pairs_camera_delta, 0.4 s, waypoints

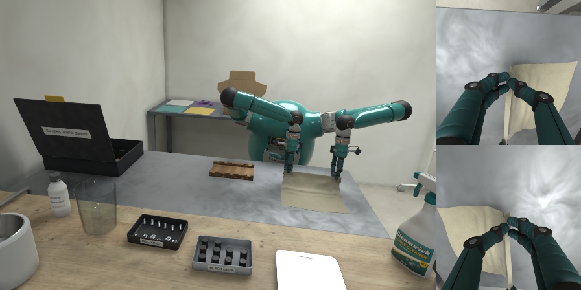R 324 111 1283, -6 97 25, 20 -24 95, 0, tips 0 -8 147, 12 6 147, -12 6 148. L 527 134 1244, -6 97 25, -20 23 -95, 0, tips 0 8 146, 12 -6 147, -12 -5 147. Base. Camera 621, 3 -93 -36

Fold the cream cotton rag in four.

R: position x=-2 y=-23 z=+23 rotation rx=+3.0 ry=-1.0 rz=-1.1 thumb thumb_x=+0 thumb_y=+10 thumb_z=-4 index index_x=+0 index_y=-7 index_z=-3 middle middle_x=+0 middle_y=-7 middle_z=-3 | L: position x=-1 y=-23 z=+25 rotation rx=+2.6 ry=-0.7 rz=-0.6 thumb thumb_x=+0 thumb_y=-9 thumb_z=-4 index index_x=+0 index_y=+7 index_z=-3 middle middle_x=+0 middle_y=+6 middle_z=-3 | base forward=+0 left=+0 turn_left=+0.0
